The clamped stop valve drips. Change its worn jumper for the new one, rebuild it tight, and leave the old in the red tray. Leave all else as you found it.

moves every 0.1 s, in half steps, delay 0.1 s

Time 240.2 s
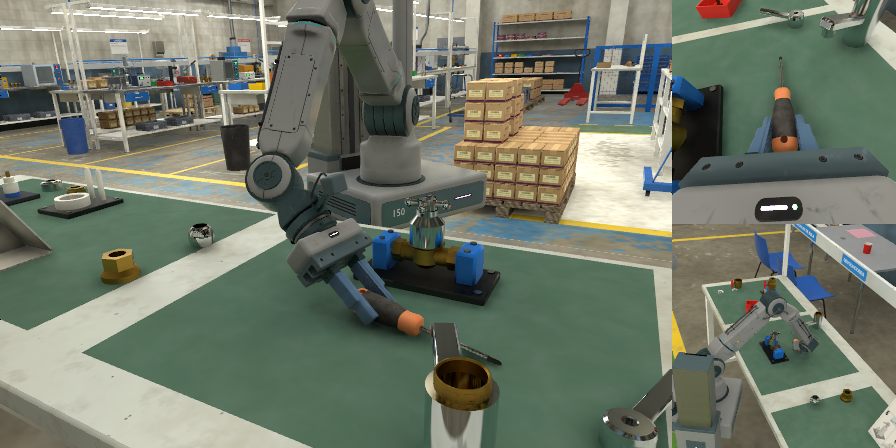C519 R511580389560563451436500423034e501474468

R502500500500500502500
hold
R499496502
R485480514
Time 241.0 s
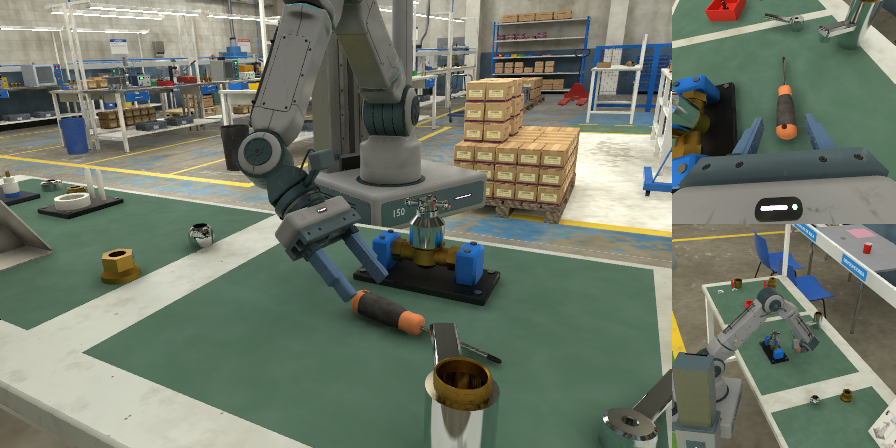C519 R507571397559564451436500423059e501468473

R498432564
R500444551
R501460539
R503480520
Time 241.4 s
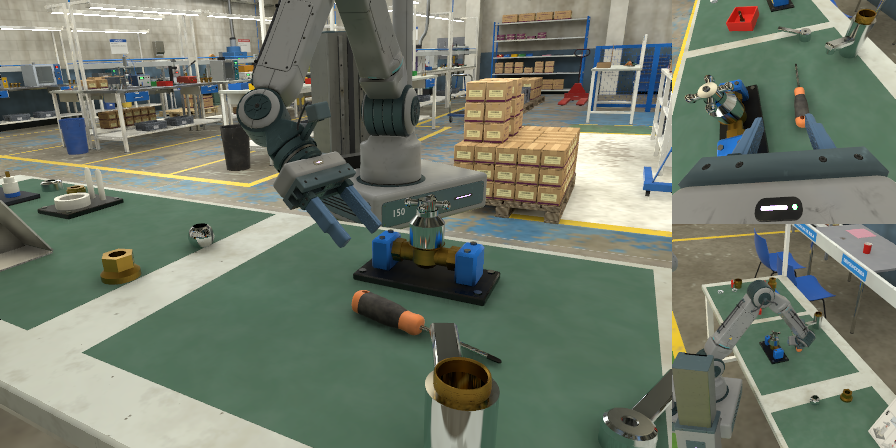C519 R506558409559564451436499423059e505455487

R502494508
hold
hold
R493470506
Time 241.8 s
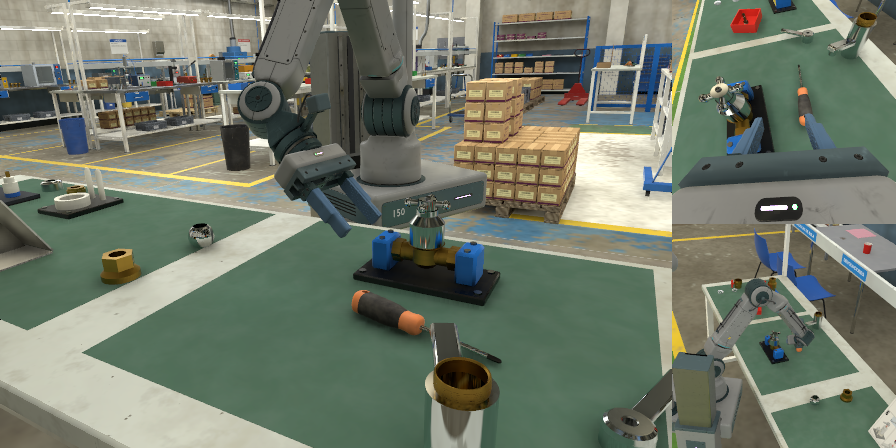C519 R506557411559564451436500423059e505454488

R484440512
R477416518
R478414519
R481424515
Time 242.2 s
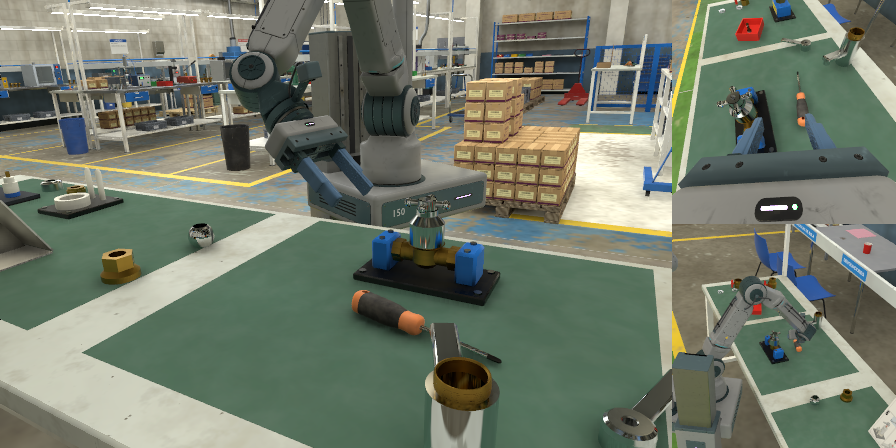C519 R503544413559564451436500423059e507450494

R484442512
R491470506
hold
R500500500
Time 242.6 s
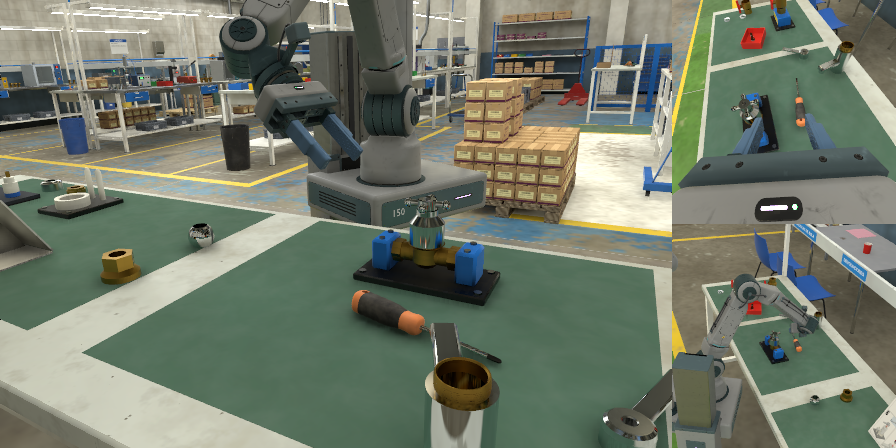C519 R500534415559564451436500423059e509446501

hold
hold
hold
hold
